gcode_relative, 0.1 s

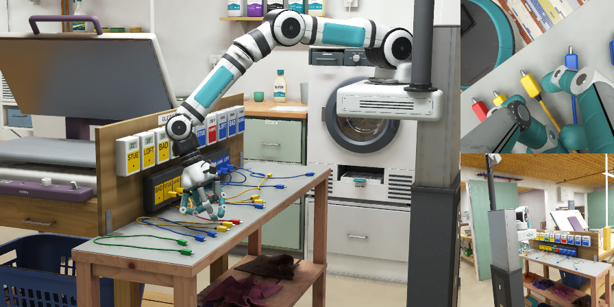R 427 461 48, -42 0 -91, 91 0 -42, 39, tips 0 28 100, 19 -6 146, 16 22 108, -16 22 108, -19 -6 146. Base. Camera -346 2206 562, 38 -91 -18, -92 -38 0

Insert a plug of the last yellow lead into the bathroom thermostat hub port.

G91 G1 X0.0 Y-5.0 Z-4.9 A-0.1 B0.1 C0.2 S38.6
